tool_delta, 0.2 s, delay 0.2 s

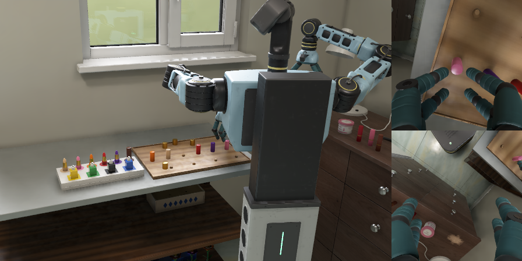R 461 431 1686, 0 100 0, -88 0 48, 112, tips 19 -66 131, 19 66 131, -19 66 131, -19 -66 131. L 148 708 1747, 0 100 0, -71 0 -70, 24, tips 18 21 130, 19 -19 130, -19 -20 130, -19 20 130. Base. Camera 1552, 1 36 93, 100 -3 0

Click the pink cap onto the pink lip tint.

R500500500r500500500 L501500517500500500476t500485496i500521492m500521493r500479493 B500500500
